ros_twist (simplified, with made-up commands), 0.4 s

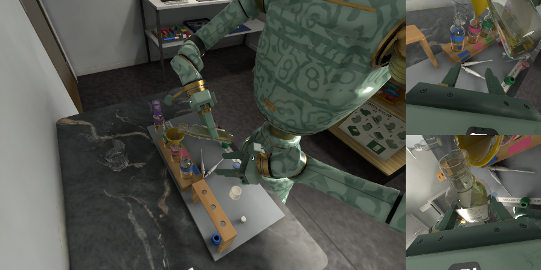R 414 37 174, -3 72 -70, -22 -69 -69, 72. L 394 97 83, 54 -66 -52, -77 -63 0, 56. Base. Camera 645 369 607, -35 -57 -74, -88 47 6

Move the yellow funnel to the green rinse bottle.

right_twist: {linear: {x: -0.001, y: -0.001, z: 0.030}, angular: {x: 0.16, y: 0.28, z: 0.00}}
right_gripper: {position: 0.062}
left_twist: {linear: {x: 0.000, y: 0.000, z: 0.000}, angular: {x: 0.00, y: 0.00, z: 0.00}}
left_gripper: {position: 0.056}
cmd_vel: {linear: {x: 0.000, y: 0.000}, angular: {z: 0.000}}
